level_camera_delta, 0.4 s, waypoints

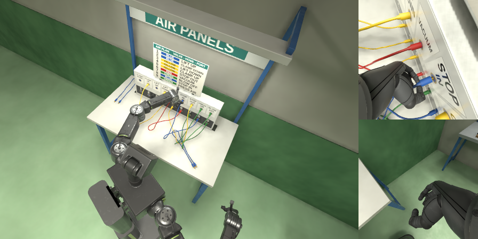R 389 1161 226, -33 78 53, 90 42 -7, 14, tips 14 21 91, 14 58 91, 6 37 63, -8 34 56, -17 33 50. L 144 1205 1018, 80 58 14, 59 -74 -31, 0, tips 14 -29 90, 16 -47 91, 6 -37 59, -9 -34 53, -18 -33 48. Base. Camera 2212, 8 81 58, 99 -10 0

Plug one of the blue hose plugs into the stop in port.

R500500499500500500501t500499500i500501500m500500500r500500500l500500499 L506498511500500500500t502487493i502514492m500500497r500500497l500499497 B500500500
